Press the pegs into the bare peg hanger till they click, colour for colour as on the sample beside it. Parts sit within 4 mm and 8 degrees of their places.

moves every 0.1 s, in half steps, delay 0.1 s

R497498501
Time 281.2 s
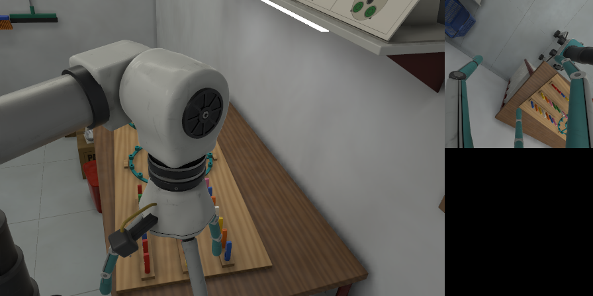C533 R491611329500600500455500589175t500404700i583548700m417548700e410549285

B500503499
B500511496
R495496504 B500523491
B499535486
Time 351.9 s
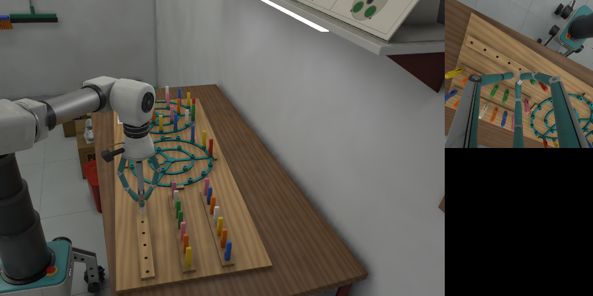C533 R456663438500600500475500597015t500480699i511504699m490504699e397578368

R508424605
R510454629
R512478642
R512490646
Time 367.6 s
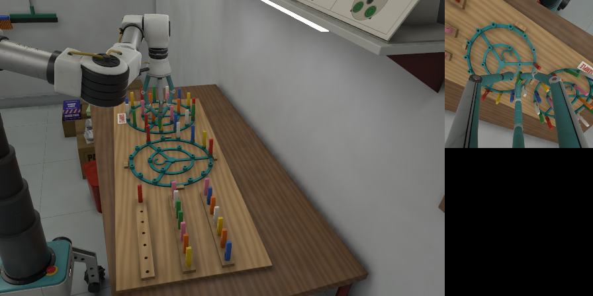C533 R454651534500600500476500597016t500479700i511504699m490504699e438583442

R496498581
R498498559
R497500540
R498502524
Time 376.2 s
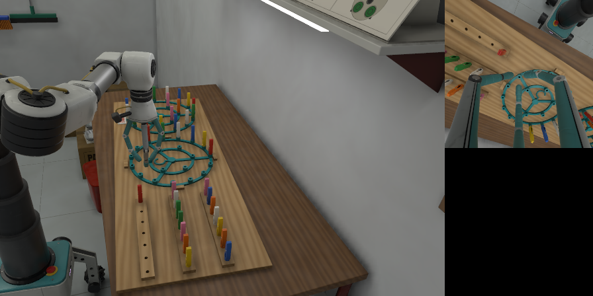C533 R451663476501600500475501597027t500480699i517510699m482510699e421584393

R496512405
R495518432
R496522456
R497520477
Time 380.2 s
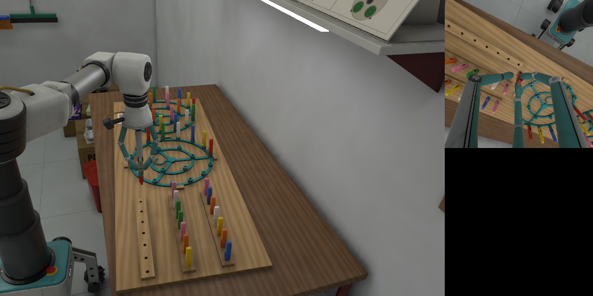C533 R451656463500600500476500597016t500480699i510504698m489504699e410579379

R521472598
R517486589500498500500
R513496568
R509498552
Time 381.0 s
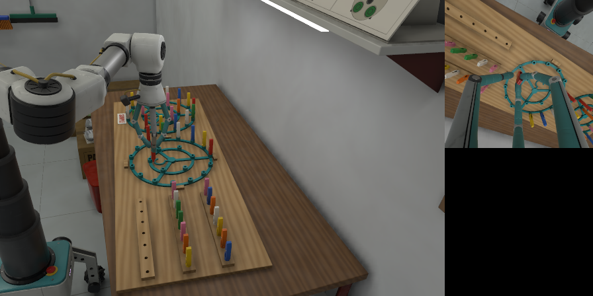C533 R457652483500600500475500597016t500480699i510504698m489504699e424580397

hold
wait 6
R497528505497500498500e501506505
R495558509493498496500
R495582509
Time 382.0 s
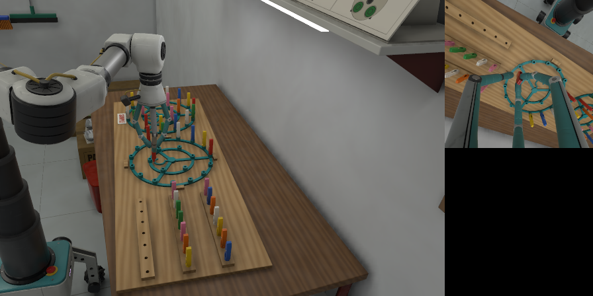C533 R457652483500600500476500597016t500480699i510504698m489504699e424580398

R496586507
R496572502
R497554501
R497538501
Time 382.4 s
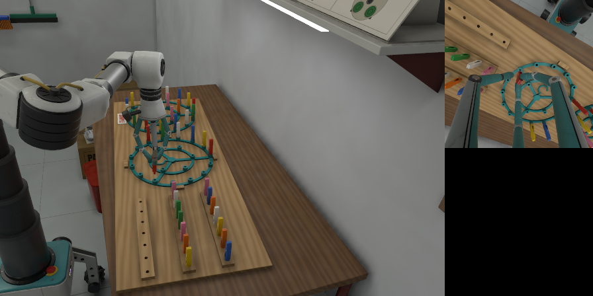C533 R457666484501600497475503597016t500480699i510504698m489504699e425586400

R496528502
R496522502
R497516501
hold
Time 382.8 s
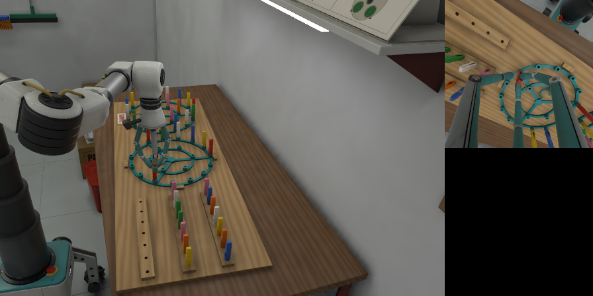C533 R457671484502600497475503597016t500480699i510504698m489504699e424588400

hold
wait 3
Ri496500499m504500499
Ri500500501m500500501
Rt500499500i501501500m499501500
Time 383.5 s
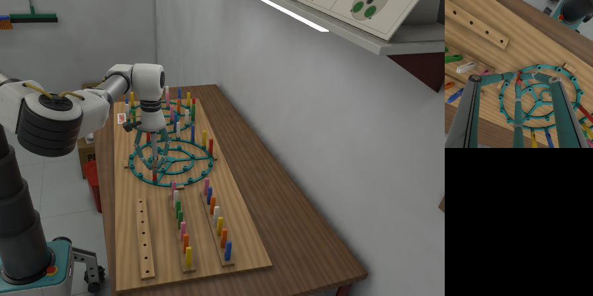C533 R457673484502600497475503597016t500480699i510504699m489504699e424589400

Rt500498500i501501500m499501500
Rt500497500i502501499m498501499
R496496502t500499500
R496484502t500501500i502501500
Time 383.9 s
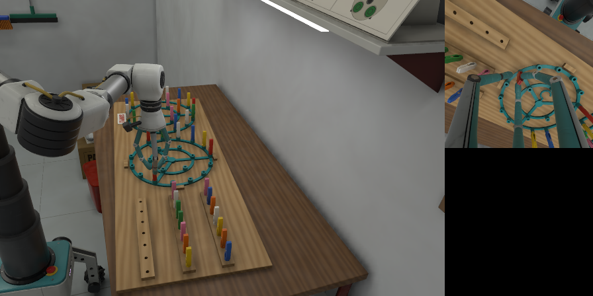C533 R457673484502600497475503597021t500477699i512505698m487505699e424589400

R498472503t500503500i504504501m496504501
R498464503i504504501
R497462505
R497472505i502502500m498502500
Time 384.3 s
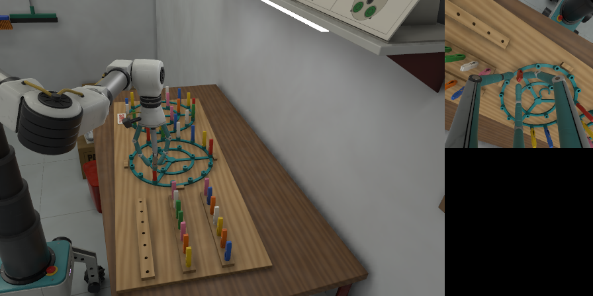C533 R457669484502600497475503597025t500480699i516509699m483509699e424588400

Rm499501500
hold
hold
hold
Rt500503501i496498501m504498501
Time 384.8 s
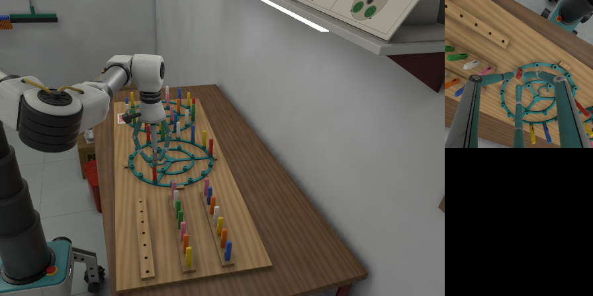C533 R457666484502600497475503597028t500480699i518510699m482510700e424587400

Ri495497500m506497500
Rt500504501i495497500m506497500
Rt500506500i494496499m507496499
Rt500506499i494497499m507496498
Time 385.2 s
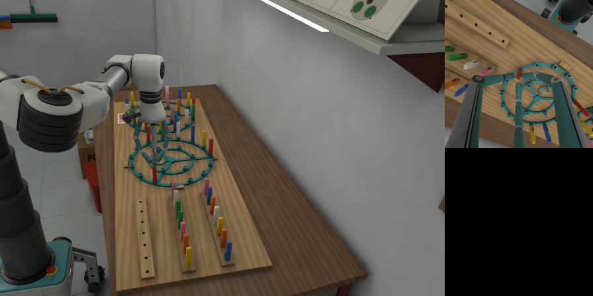C533 R457666484502600497475503597017t500484700i513507699m488507700e424587400

Rt500507499i494497499m507496498
Rt500507499i494497499m505497499
Rt500506499i495497499
Rt500504499
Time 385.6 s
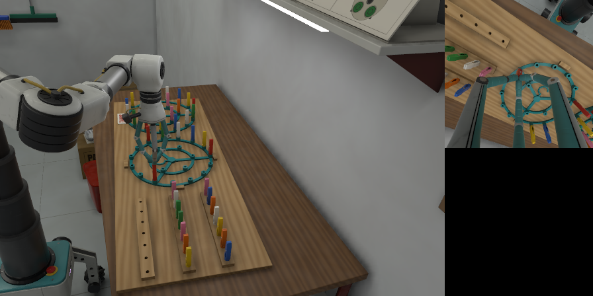C533 R457666484502600497475503597001t500493699i506503698m495503698e424587400

Rm502499499
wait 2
R496502502
R496508502
R496518502
R499526502
R497532501
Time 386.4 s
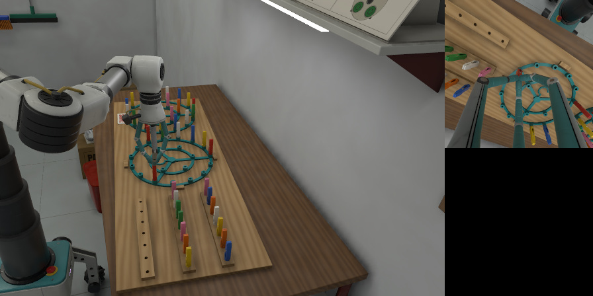C533 R457668484502600497475503597000t500493699i505503698m495503698e424587401

R497538501m504499500
R497538498m503500500
Rt500505499
Rt500507499
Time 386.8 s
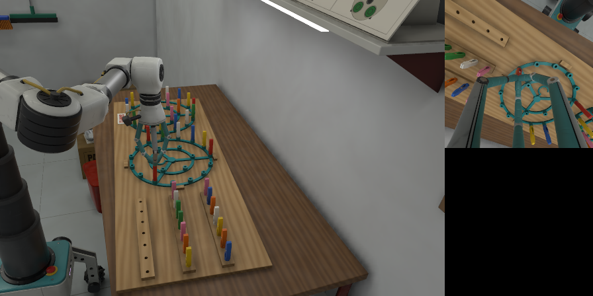C533 R457668485503600498475503597000t500492699i505501696m495501697e424588401

R496534495i499501502
Ri499500501
hold
R495530497t500504499
R495506497t500501500m501500501e499494495
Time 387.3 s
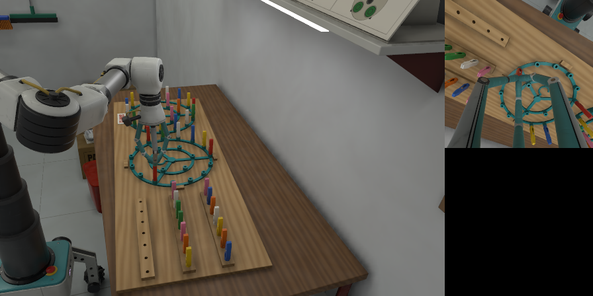C533 R457668485503600498475503597000t500494699i505502696m495502696e424588401

R497480494t500499500i500500501m499500500
R507464472t500498500i501500500
R521456445t500497500i502501500m498501500
R533462413t500490500i509506501m492505501
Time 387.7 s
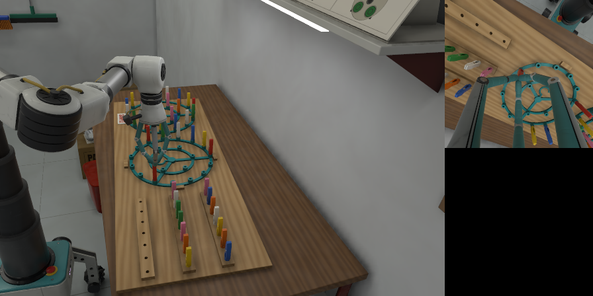C533 R458666483502600497475503597001t500492700i506502697m494502697e424586400

R543478386t500488500i512508502m489507502
R551490370i509506502m491506502
R554494365502500501500
R555496363e446474429
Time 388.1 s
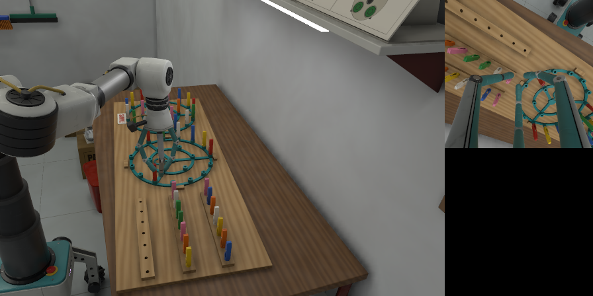C533 R465663465502600498475503597026t500480700i517510699m483509699e418582389

R555496363e450474438
R556496361500502500500e456476449
R556496361
R556496361i501500501
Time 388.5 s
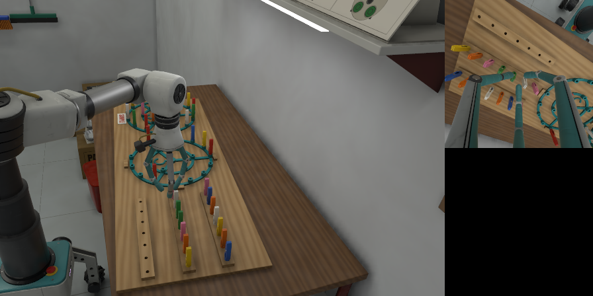C533 R474663442501600499475501597027t500480700i517510699m483510699e410578379

R556498361500500500500
R558498362
R555500366500500500500
R546506381
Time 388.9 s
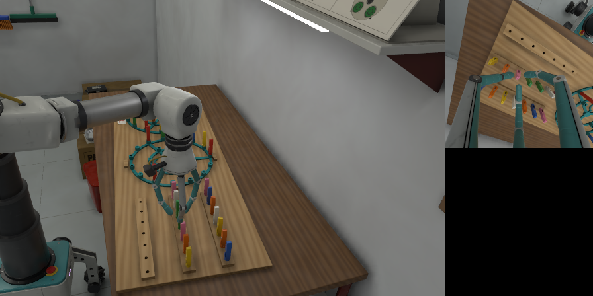C533 R483663420500600499475501597028t500480700i518510700m483510699e405576374

R536512403500500500500
R526518432
R517522455
R510520476500500500500
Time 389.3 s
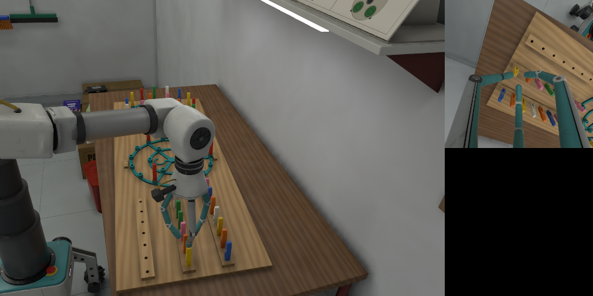C533 R489665404500600500475500597028t500480700i518510700m483510699e404576373

R504516489
hold
hold
R497500501
